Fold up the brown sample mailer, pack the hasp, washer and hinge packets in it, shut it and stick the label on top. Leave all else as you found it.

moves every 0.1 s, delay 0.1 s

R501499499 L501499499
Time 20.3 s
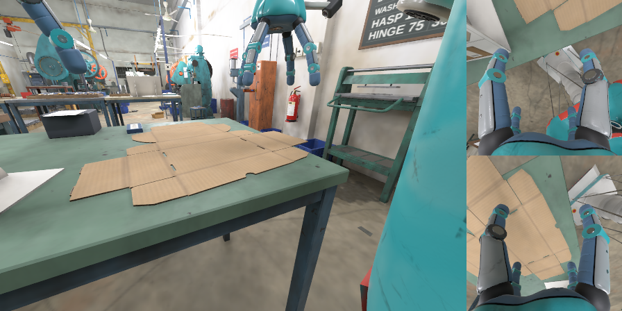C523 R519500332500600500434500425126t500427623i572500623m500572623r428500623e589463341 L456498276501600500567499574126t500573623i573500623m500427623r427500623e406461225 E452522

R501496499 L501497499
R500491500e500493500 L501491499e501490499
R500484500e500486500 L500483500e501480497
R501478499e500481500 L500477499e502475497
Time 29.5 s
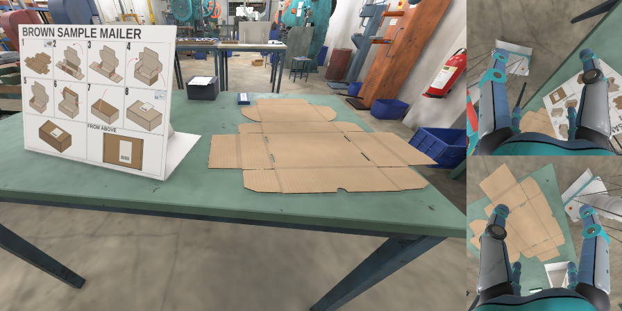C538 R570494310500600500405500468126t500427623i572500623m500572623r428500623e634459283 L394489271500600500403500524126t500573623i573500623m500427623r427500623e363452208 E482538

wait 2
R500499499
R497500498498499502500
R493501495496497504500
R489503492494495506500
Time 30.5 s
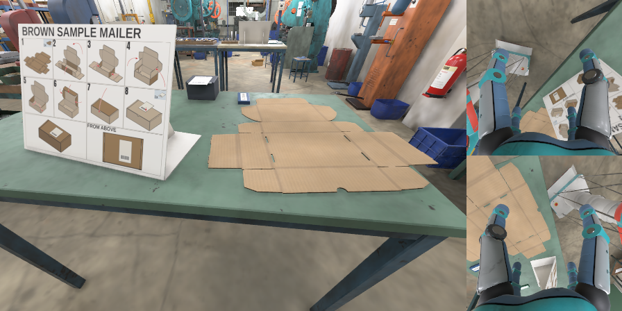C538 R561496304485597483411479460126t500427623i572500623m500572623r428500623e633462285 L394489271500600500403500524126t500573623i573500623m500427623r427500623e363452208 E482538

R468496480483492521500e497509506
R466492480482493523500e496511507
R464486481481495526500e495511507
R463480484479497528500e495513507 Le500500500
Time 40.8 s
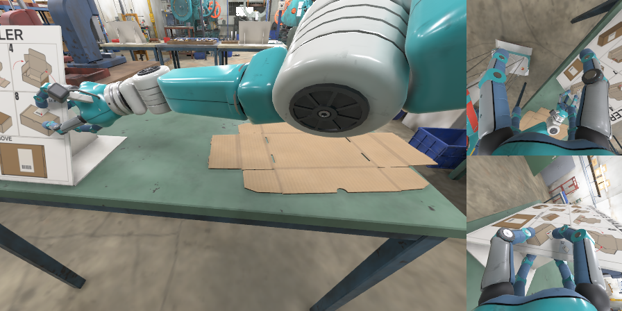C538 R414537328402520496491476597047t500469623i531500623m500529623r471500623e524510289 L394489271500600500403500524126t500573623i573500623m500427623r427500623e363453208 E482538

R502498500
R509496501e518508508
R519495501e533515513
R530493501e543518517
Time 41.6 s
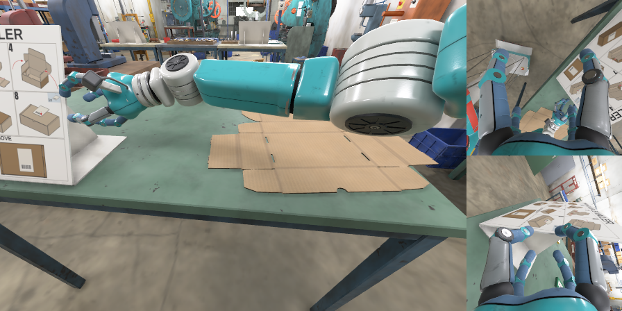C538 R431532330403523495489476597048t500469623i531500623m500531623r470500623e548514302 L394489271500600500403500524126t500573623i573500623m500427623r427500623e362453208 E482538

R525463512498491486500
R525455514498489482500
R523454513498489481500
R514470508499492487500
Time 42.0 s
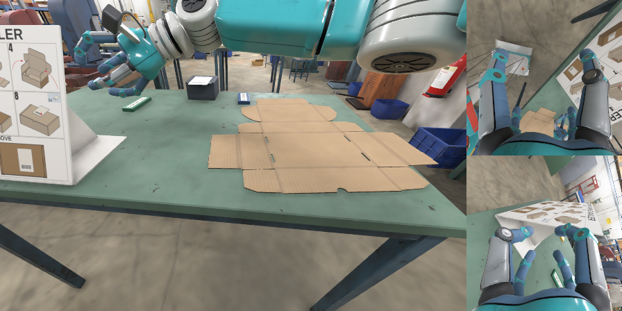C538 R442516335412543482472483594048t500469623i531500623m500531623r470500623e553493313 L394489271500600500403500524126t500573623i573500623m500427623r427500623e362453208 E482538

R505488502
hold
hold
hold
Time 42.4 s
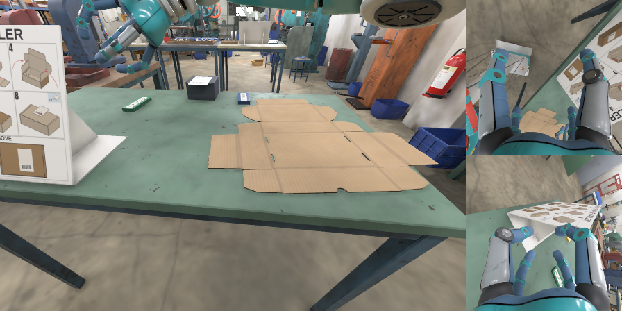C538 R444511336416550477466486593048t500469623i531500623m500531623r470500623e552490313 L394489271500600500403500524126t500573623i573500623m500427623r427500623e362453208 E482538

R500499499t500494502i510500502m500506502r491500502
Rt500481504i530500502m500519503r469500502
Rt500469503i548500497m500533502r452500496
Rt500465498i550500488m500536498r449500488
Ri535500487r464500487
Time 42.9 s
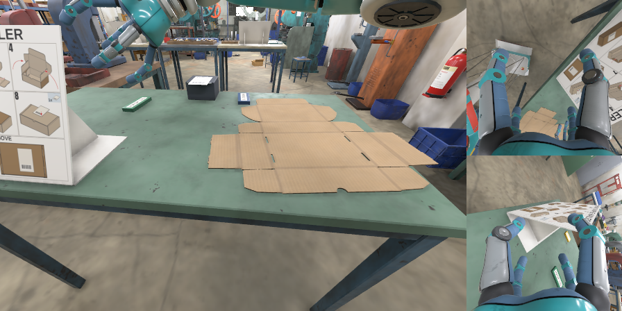C538 R444511336416550477466486593104t500441627i572500623m500559627r428500623e552490313 L394489271500600500403500524126t500573623i573500623m500427623r427500623e363453208 E482538

Rt500486496r480500490
Ri511500493m500506498r490500493
Ri508500494r493500494
Ri506500495
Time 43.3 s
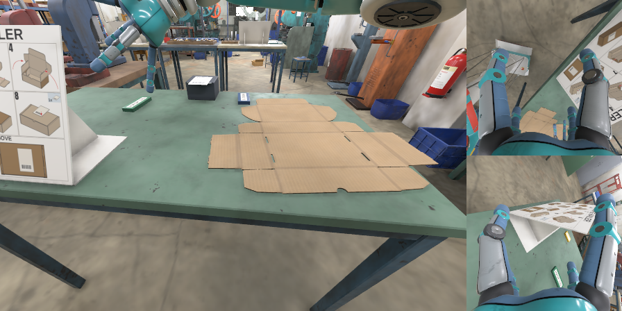C538 R444511336416550477466486593126t500427623i593500611m500572623r408500612e552490313 L394489271500600500403500524126t500573623i573500623m500427623r427500623e363453208 E482538

R504499498501499500500t500505500i503500497m500496500 L503502499t500496500i496500500m500504500r504500500
R521501494507490498500t500513500m500488500 L515516502t500488500i488500500m500512500r512500500
R541503490514479495500t500513500m500488500 L528531506t500488500i488500500m500512500r512500500
R550504489517473494500t500511500m500489500 L534537508500499501500t500490500i489500500m500511500r511500500
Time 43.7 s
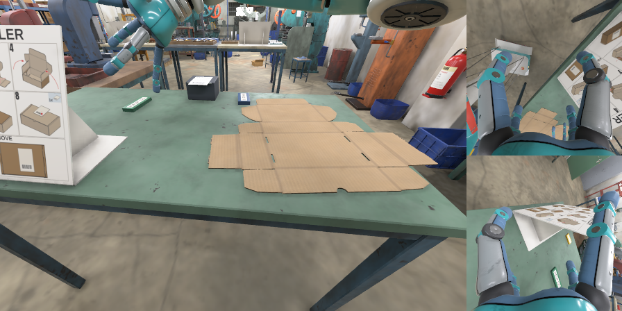C538 R453512334422555470452477585112t500438623i593500611m500563624r408500612e557490315 L400496273500600500403500524112t500563623i563500624m500437624r437500624e363456212 E482538

R550504488518471494500t500507500m500489500 L535539507t500493500i489500500m500511500r511500500
R550504486519470493500t500505500m500489500e524488505 L534539507500499500500t500495500i489500500m500511500r511500500
R550504486520469493500t500505500m500489500e525485504 L534539507t500495500i489500500m500511500r511500500
R550504486520468493500t500505500m500489500 L534538507500499500500t500495500i496500500m500504500r504500500
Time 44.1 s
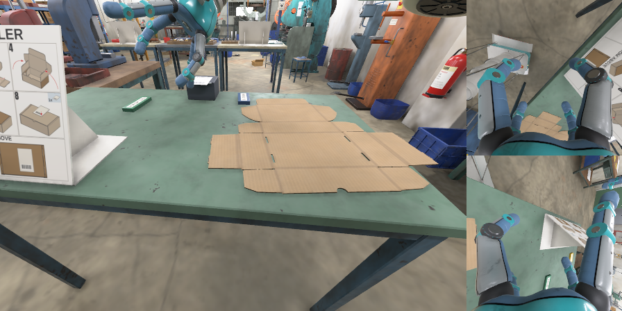C538 R475516329444572459420464547092t500445623i593500611m500551624r408500612e568486317 L415514276500600499402500522093t500555624i551500623m500449623r449500623e365465224 E482538

R550504486521467492500t500507500m500489497 L532536506t500493500i496500500m500504500r504500500
R549504486521467492500t500508500m500489493 L520522503i500500499m500500499r500500499
R549504486521467492500t500508500m500488490 Lt500495500i486500499m500514499r514500499
R550504485521468492500t500508498m500489490 Lt500500499i498500500m500502500r502500500
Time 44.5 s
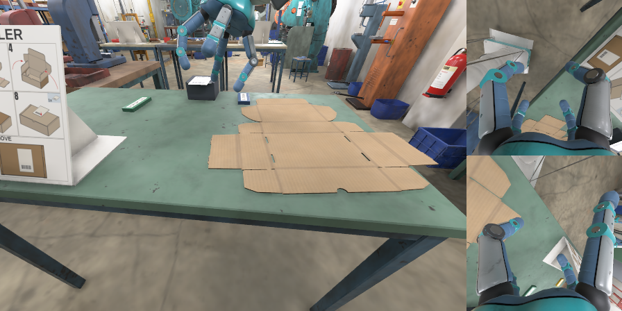C538 R497519323472589465406468492069t500454623i593500611m500537618r408500612e579481317 L424524278499600499402500521082t500549624i547500623m500453623r453500623e368472232 E482538

R550504485520469493500t500508496m500496495 Lt500500499i498500500m500502500r502500500
R550504485519470493500t500510493m500496497 Lt500498500i504500500m500496500r496500500
R550505485519471493500t500512490 Li503500500
R550505485518472494500t500510495m500495497e537486488
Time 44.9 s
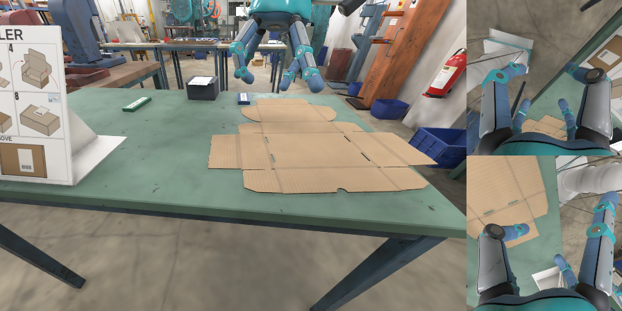C538 R520522317493599486418487444051t500466617i593500611m500530612r408500612e594476314 L424524278500600499402500521079t500547623i545500623m500455623r455500623e368472231 E482538

R546504486515475494500t500508499i501500499m500487493r498500498
R528502490509485496500t500496502i503500497m500500499r496500496
R510500496t500498497m500503501
Rt500499496
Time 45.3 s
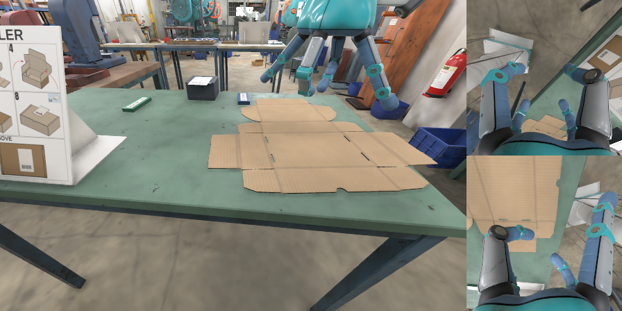C538 R533524314500600500434501425044t500469615i592500612m500526609r408500613e604472310 L424524278500600499402500521078t500546623i546500623m500454623r454500623e368472232 E482538

Rt500504498i503500497m500495499r496500497
Rt500499500i504500497m500501501r496500496 B500500501
Rt500501499m500497499 B496500507
Rm500504502 B490500520
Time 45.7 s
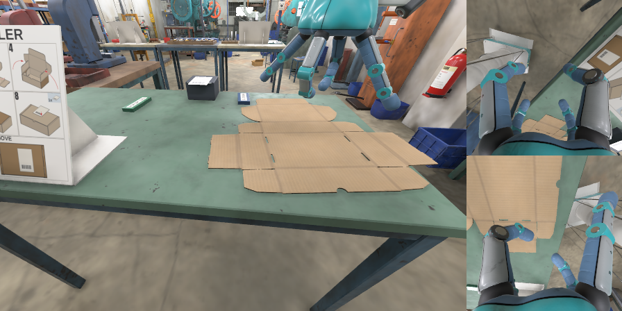C538 R533524314501600500433500425043t500470612i593500611m500526610r406500610e604472310 L424524278500600499402500521078t500546623i546500623m500454623r454500623e368471231 E482538

R500498497t500501499m500503501 B483500535
Rr499500499 L500498496501499500500 B477500548
R500498498i502500498 B472501561
R499499500 B467502573
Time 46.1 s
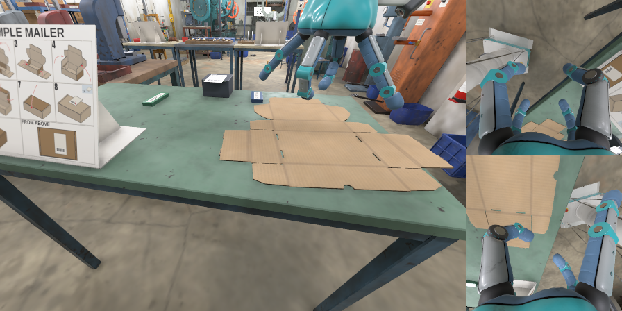C538 R533523314501600500433500425044t500471611i595500610m500529611r404500608e604472311 L424524278500600500402500520078t500546623i546500623m500454623r454500623e368472231 E482538

Ri502500498 L500499500 B465503583
R499499500 B464504591
L500498499 B464504598
B466506596
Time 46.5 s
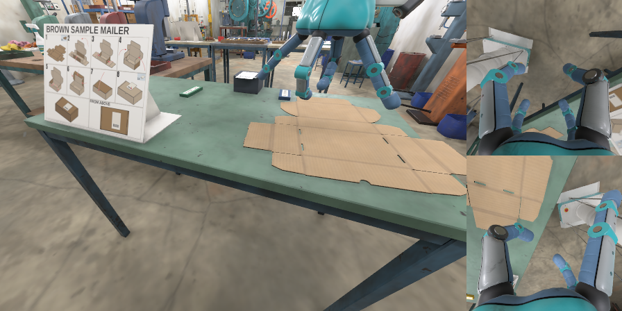C538 R532523314501600500433500425045t500471611i594500610m500529611r404500608e604473311 L423524278500600500402500520078t500546623i546500623m500454623r454500623e368472231 E482538

B470508589
B475510580
B481511570
R500499500 L500500501 B488512556
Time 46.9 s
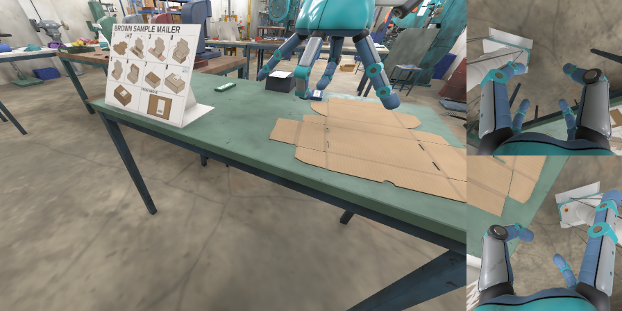C538 R532523314501600500433501425045t500471611i594500610m500529611r404500608e603473311 L423524278500600500402500520078t500546623i546500623m500454623r454500623e368472231 E482538

R500499500 B494514539
B497515515
R503499501 L502499502 B495515493
B492516477
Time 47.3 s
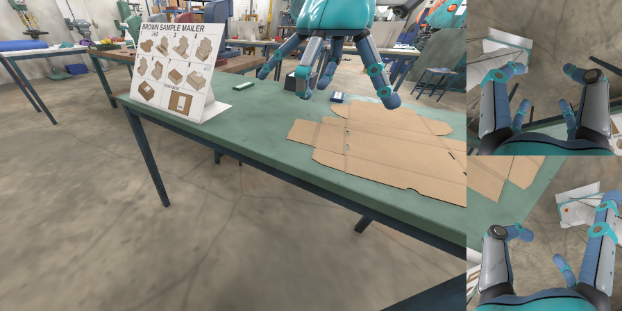C538 R533523314501600500433500425045t500471611i594500610m500529611r404500608e604472310 L424524278500600500402500520078t500546623i546500623m500454623r454500623e368471230 E482538

B489514471
L500498498500501500500 B486513468
B484511461
R501500500 B482510455
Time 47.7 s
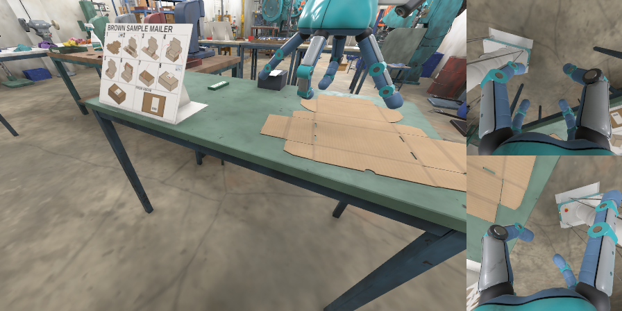C538 R533523314501600500433500425045t500471611i594500610m500529611r404500608e604472310 L424524278500600500402500521078t500546623i546500623m500454623r454500623e368472231 E482538

B480507451
L500499500 B479505446
R500498499 B478503439
B478501433
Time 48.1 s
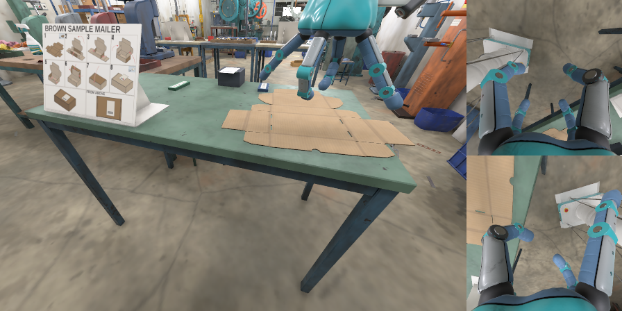C538 R533523314501600500433500425045t500471611i594500610m500529611r404500608e604472310 L424524278500600500402500521078t500546623i546500623m500454623r454500623e368472232 E482538

L501499500 B478499429
R500499499 B479497424
B479495418
R501499500 B480494416
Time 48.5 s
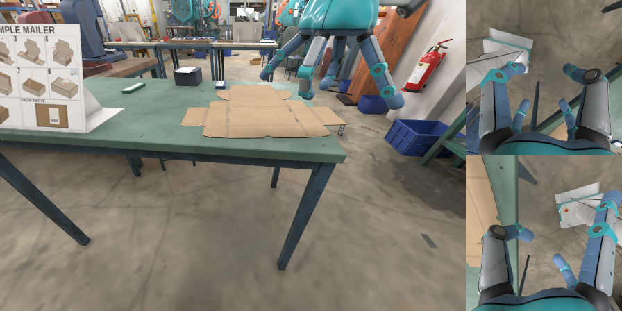C538 R533524314501600500433500425045t500471611i594500610m500529611r404500608e605472310 L424524278500600500402500521078t500546623i546500623m500454623r454500623e368472232 E482538

B481492416
B482490417
B484488419
B486487424
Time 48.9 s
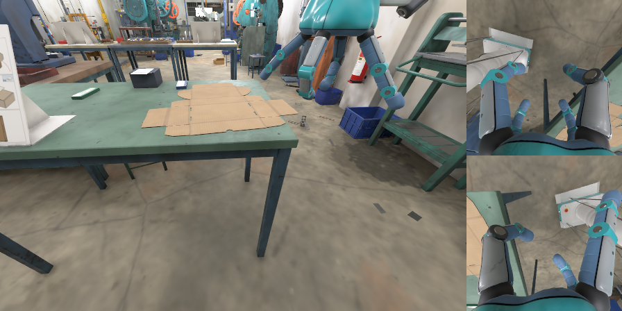C538 R533523314501600500433500425045t500471611i594500610m500529611r404500608e605472310 L424524278500600500402500521078t500546623i546500623m500454623r454500623e368472232 E482538

B487485435
B489484447
R499499500 B491482459
B493481474
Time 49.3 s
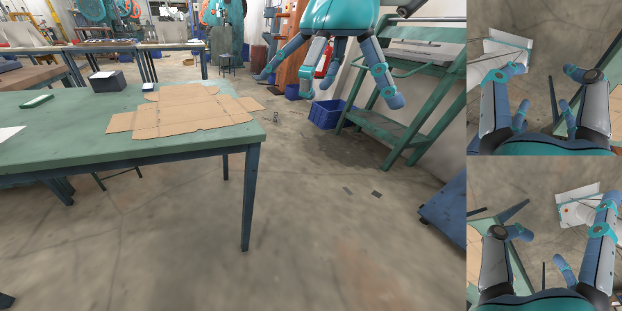C538 R533523314501600500433500425045t500471611i594500610m500529611r404500608e605472310 L424524278500600500402500521078t500546623i546500623m500454623r454500623e368472232 E482538

L500499499 B499479486
R499498499 B509479492
B522478508
B534479521
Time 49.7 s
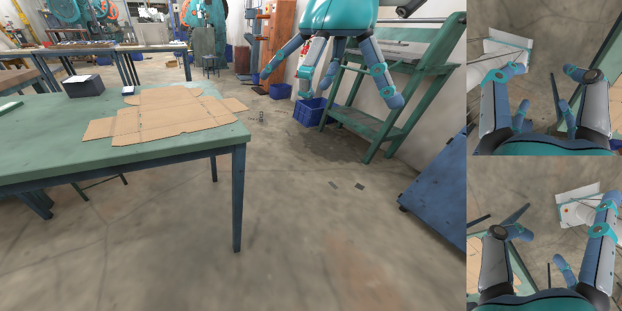C538 R533523314500600500433501425045t500471611i594500610m500529611r404500608e604473311 L424523278499600500402499521078t500546623i546500623m500454623r454500623e367472233 E482538

L496501503 B544480523
R499499500 L498499500500499500500 B552481523
B558482523
B562484523
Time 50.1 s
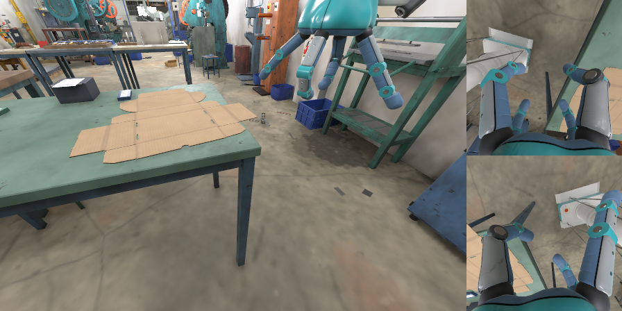C538 R533523314501600500433500425045t500471611i594500610m500529611r404500608e604472311 L424524278500600500402500520078t500546623i546500623m500454623r454500623e368472232 E482538

B563485524
B560486524
B555487524
B548487524
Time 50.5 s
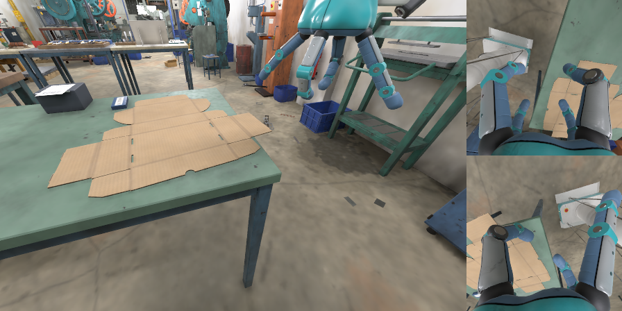C538 R533523314501600500433500425045t500471611i594500610m500529611r404500608e604472310 L424524278500600500402500520078t500546623i546500623m500454623r454500623e368472231 E482538

B537488524
B525488524
B512488524
hold
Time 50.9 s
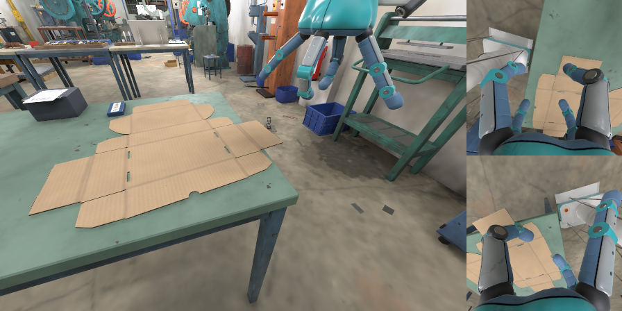C539 R533524314501600500433500425045t500471611i594500610m500529611r404500608e604472309 L424524278500600500402500520078t500546623i546500623m500454623r454500623e368471231 E482538

hold
hold
hold
hold
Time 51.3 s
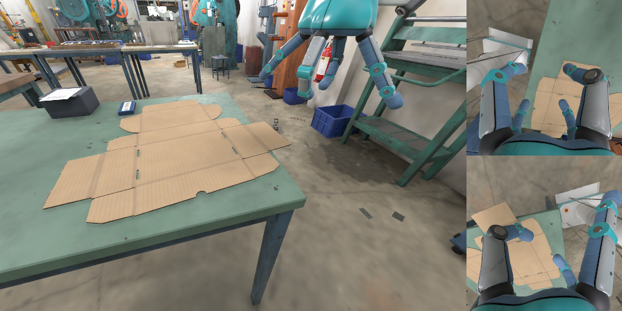C538 R533523314501600500433500425045t500471611i594500610m500529611r404500608e604472310 L424524278500600500402500520078t500546623i546500623m500454623r454500623e368472231 E482538

hold
hold
hold
hold
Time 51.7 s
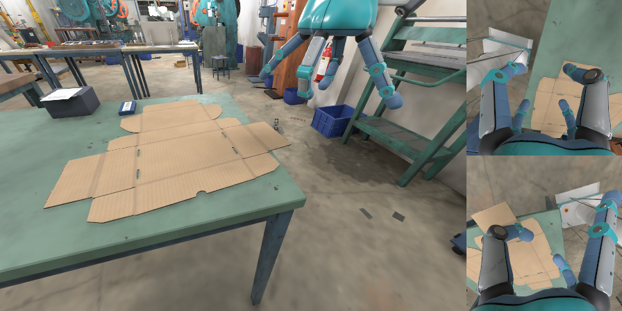C538 R533523314501600500433500425045t500471611i594500610m500529611r404500608e604472310 L424524278500600500402500520078t500546623i546500623m500454623r454500623e368472231 E482538

B500500500 E501500
E514502
E538504
E562507
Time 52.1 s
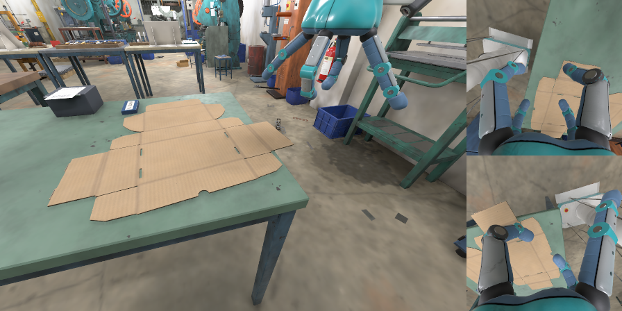C539 R538523312501600500429500429045t500471611i594500610m500529611r404500608e609472305 L427524282500600500403500526078t500546623i546500623m500454623r454500623e368471239 E485538

E569508
E554506
hold
hold
